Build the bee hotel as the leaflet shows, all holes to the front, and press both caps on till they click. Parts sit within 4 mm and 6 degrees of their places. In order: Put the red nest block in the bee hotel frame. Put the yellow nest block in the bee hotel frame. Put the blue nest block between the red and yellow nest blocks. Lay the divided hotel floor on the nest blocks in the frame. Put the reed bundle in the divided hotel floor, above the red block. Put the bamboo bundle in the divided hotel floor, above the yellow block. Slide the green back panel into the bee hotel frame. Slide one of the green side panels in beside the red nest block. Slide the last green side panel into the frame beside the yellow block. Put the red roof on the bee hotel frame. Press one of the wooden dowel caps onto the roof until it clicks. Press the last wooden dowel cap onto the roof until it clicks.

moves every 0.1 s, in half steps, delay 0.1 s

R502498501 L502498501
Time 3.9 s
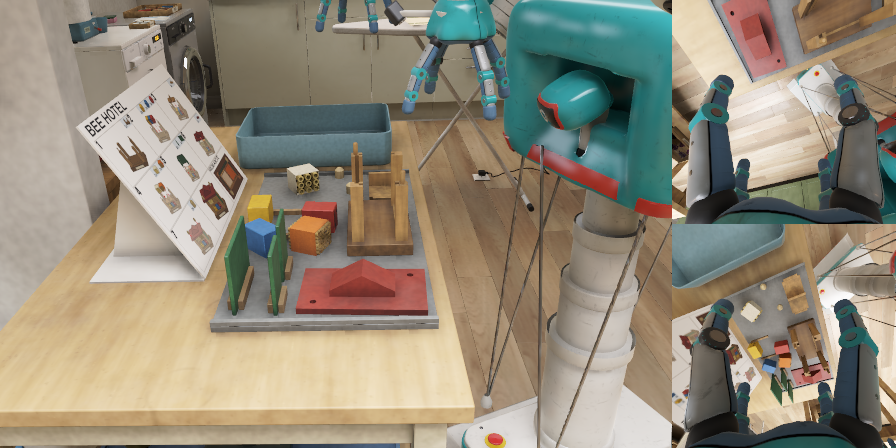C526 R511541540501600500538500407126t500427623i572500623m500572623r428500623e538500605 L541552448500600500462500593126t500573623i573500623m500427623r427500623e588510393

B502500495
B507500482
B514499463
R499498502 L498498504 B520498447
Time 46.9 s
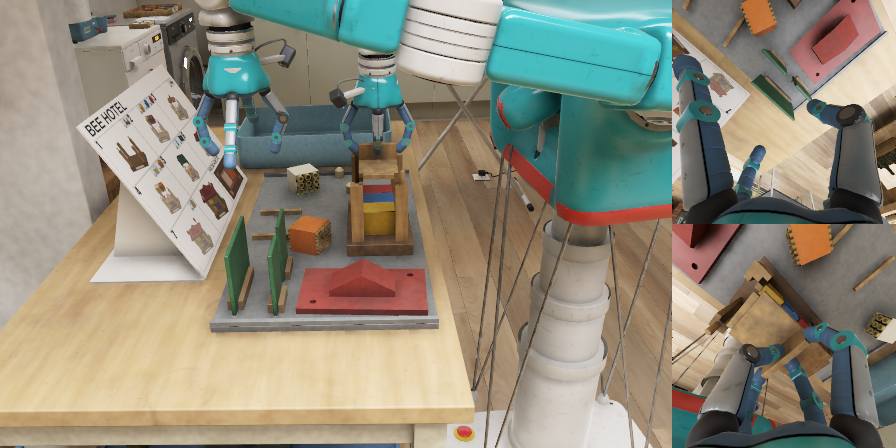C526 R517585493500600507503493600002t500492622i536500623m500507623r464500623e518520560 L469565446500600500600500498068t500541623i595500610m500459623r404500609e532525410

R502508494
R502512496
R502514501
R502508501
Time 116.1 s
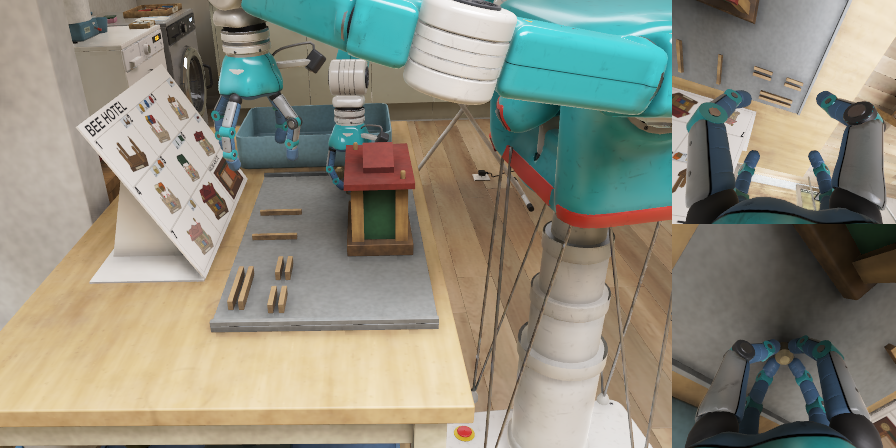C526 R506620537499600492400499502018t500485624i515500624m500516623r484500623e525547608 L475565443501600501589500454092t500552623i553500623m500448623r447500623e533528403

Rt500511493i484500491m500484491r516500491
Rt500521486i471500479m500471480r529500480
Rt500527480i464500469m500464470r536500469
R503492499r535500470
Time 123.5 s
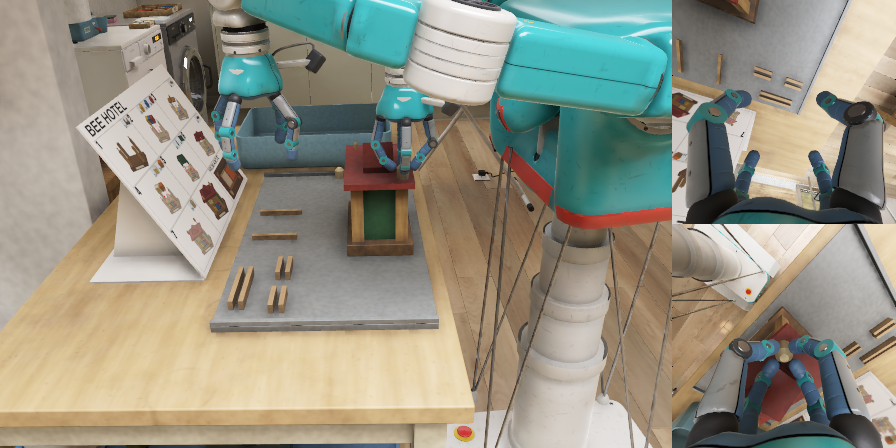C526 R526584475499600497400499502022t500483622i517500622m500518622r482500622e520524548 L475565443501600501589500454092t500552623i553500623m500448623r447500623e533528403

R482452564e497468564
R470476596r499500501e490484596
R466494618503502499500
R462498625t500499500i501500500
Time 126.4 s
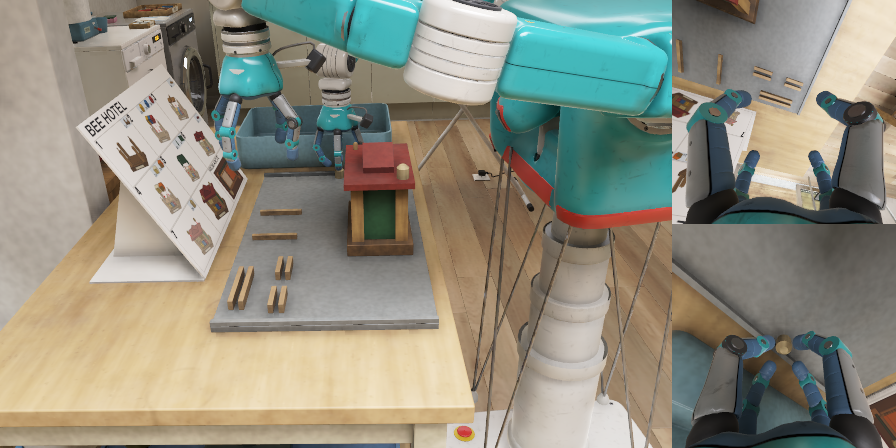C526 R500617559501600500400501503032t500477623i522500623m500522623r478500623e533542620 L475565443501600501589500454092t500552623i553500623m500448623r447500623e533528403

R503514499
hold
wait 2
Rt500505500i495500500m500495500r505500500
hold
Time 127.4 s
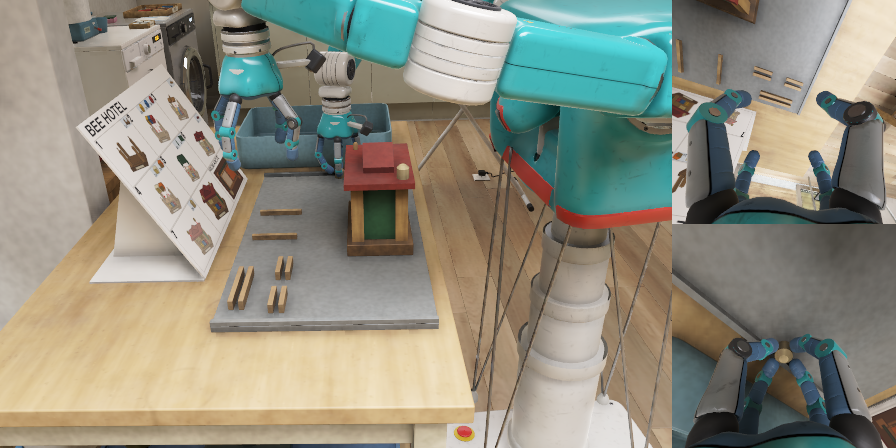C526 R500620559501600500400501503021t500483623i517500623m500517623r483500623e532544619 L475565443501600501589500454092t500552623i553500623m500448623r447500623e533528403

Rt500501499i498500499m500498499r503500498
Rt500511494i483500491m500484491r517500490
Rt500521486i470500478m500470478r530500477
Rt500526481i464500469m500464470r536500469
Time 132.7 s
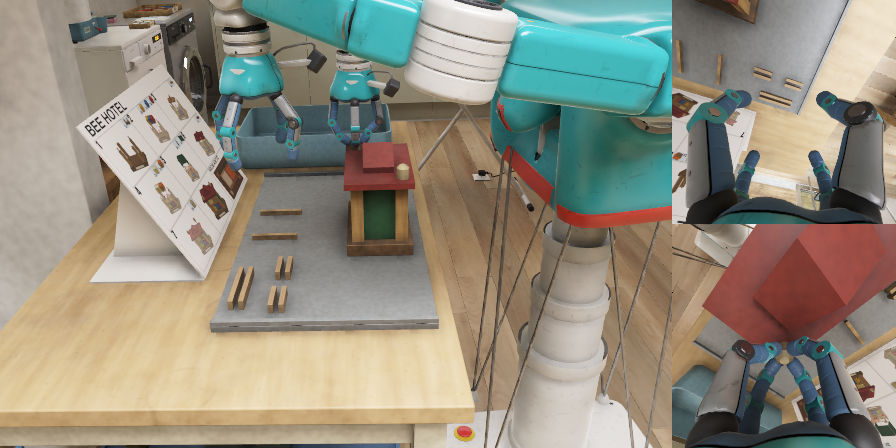C526 R508587511500600501400500503013t500487622i513500621m500514622r487500622e517528581 L475565443501600501589500454092t500552623i553500623m500448623r447500623e533528403

R502490501
hold
hold
Rt500513492i480500488m500480488r520500487
R502494501t500500499i499500500m500499500r501500500
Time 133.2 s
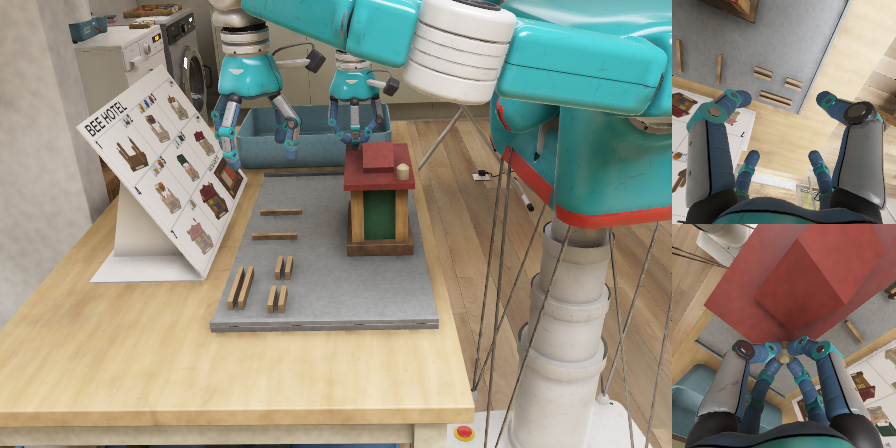C526 R508587511500600501400500503014t500487622i514500622m500514622r487500622e517527581 L475565443501600501589500454092t500552623i553500623m500448623r447500623e533528403

R502496501t500499500i501500500m500501500r499500500
Rt500498500i502500500m500502500r498500500
R502486501t500497499i503500499m500503499r497500499
R502472501t500492500i508500499m500508499r491500499
R503446499t500490501i510500500m500510500r489500500
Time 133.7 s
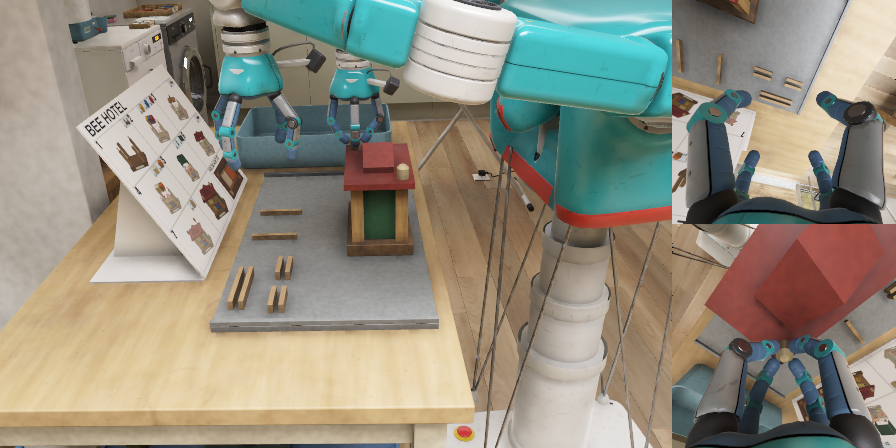C526 R508586511500600501400500503020t500484622i517500622m500517622r484500623e517527581 L475565443501600501589500454092t500552623i553500623m500448623r447500623e533528403

R503426499i508500501m500508501e512458497
R502414501r495500501
R502418501
R502442501t500499500
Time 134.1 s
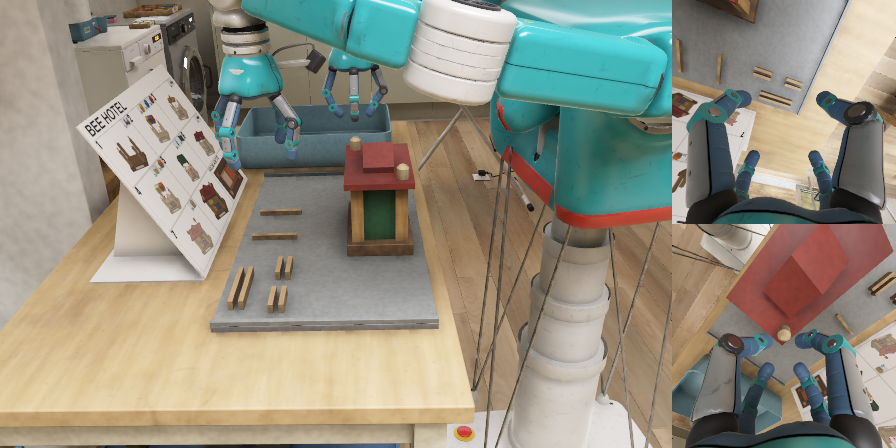C526 R508572511500600501400500503038t500474623i526500623m500525623r474500623e520519581 L475565443501600501589500454092t500552623i553500623m500448623r447500623e533528403

R502466501
hold
R503494499
hold
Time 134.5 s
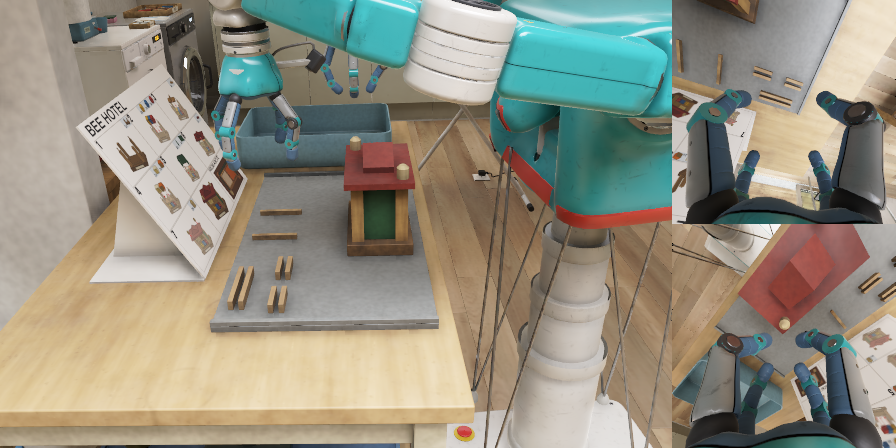C526 R508564511500600501400500503039t500474623i526500623m500526623r474500623e521516581 L475565443501600501589500454092t500552623i553500623m500448623r447500623e533528403

hold
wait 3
R502500501
hold
hold
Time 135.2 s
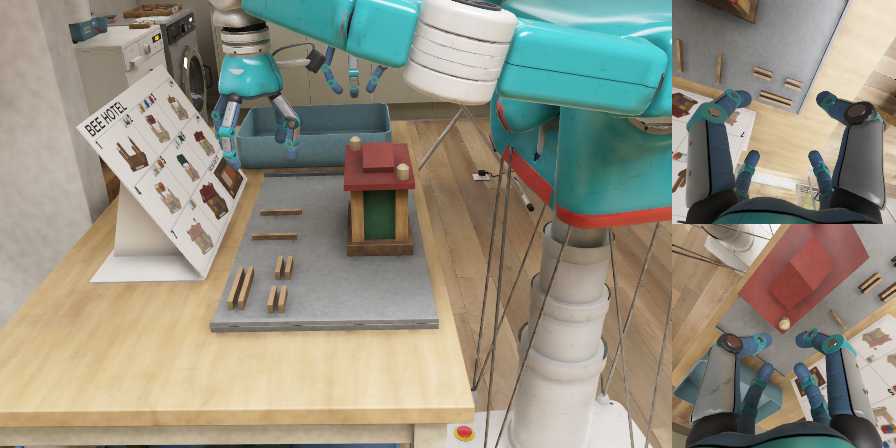C526 R508564511500600501400500503039t500474623i526500623m500526623r474500623e521516581 L475565443501600501589500454092t500552623i553500623m500448623r447500623e533528403

hold
hold
hold
hold
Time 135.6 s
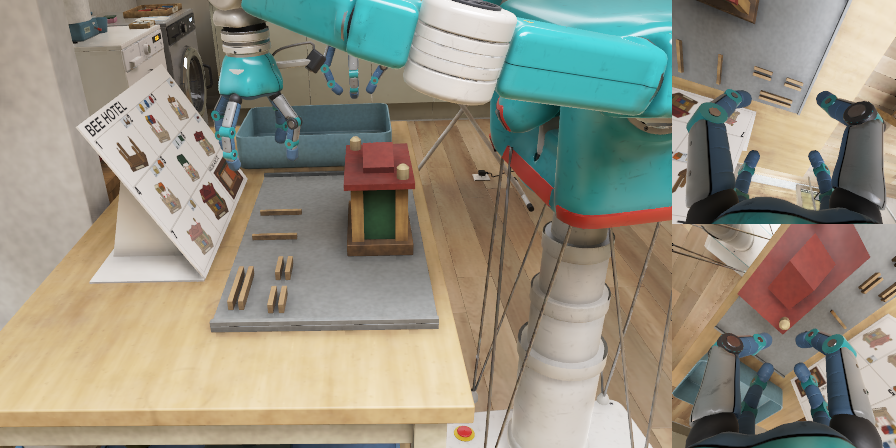C526 R508564511500600501400500503039t500474623i526500623m500526623r474500623e521516581 L475565443501600501589500454092t500552623i553500623m500448623r447500623e533528403

hold
hold
hold
hold
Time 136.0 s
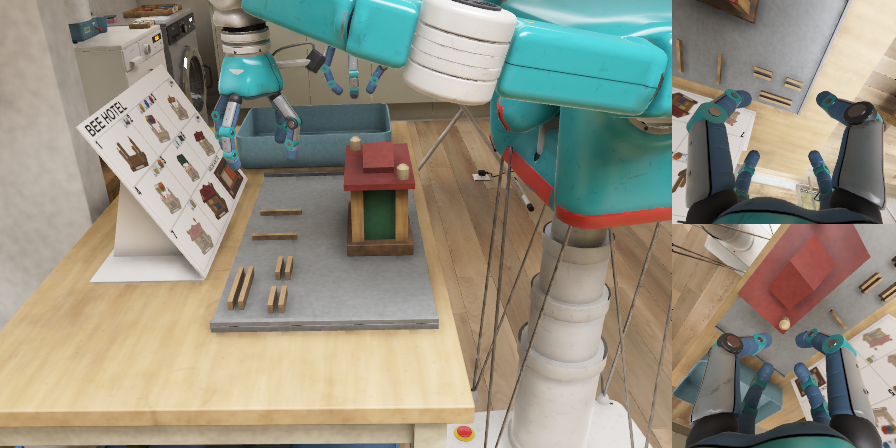C526 R508564511500600501400500503039t500474623i526500623m500526623r474500623e521516581 L475565443501600501589500454092t500552623i553500623m500448623r447500623e533528403

done
